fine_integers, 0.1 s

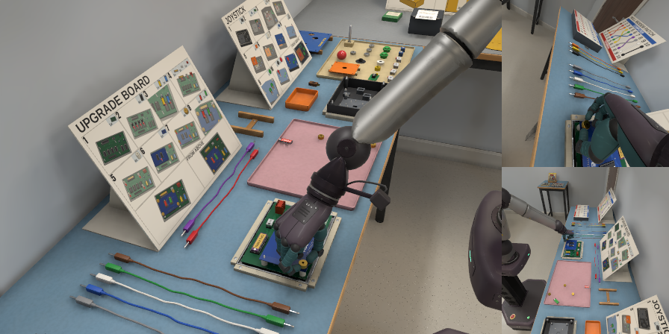R 445 255 30, 0 -1 -100, 49 87 -1, 8, tips 17 30 107, 18 63 108, 6 43 74, -10 40 66, -22 39 59. Base. Camera 276 859 693, 33 -75 -57, -92 -39 -3
44491,25506,3008,-7983,-30367,131,784,1723,3046,10672,1778,6332,10777,646,4328,7397,-970,4040,6560,-2157,3947,5905,0,0,0

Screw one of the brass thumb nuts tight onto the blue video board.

44519,25738,3074,875,-31350,47,348,1725,3341,10670,1781,5842,10774,646,4369,7332,-970,4045,6521,-2135,3950,5914,2,0,1
